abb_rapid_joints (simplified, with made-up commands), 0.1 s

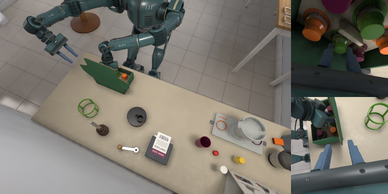R joints 99 28 -76 40 -60 97 -70, 611 -188 1007, -1 63 -78, 100 1 0, 38. L joints 105 0 -111 73 81 -79 101, 576 -4 847, 45 22 -87, -45 89 -1, 28. Torso joints 252. Base. Camera 914 384 1612, -38 -16 -91, -41 91 1
T_ROB_R: MoveAbsJ [99.4,28.0,-75.9,40.2,-60.4,97.4,-69.6], v10, fine, tool0;
T_ROB_R: g_MoveTo 38.2;
T_ROB_L: MoveAbsJ [104.7,0.2,-111.2,72.8,80.5,-78.5,101.1], v10, fine, tool0;
T_ROB_L: g_MoveTo 28.3;
Set_torso [251.8];
Set_base [0.0,0.0,0.0];

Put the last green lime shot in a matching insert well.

T_ROB_R: g_MoveTo 24.2;
T_ROB_L: g_MoveTo 43.5;
Set_base [0.1,0.1,0.0];
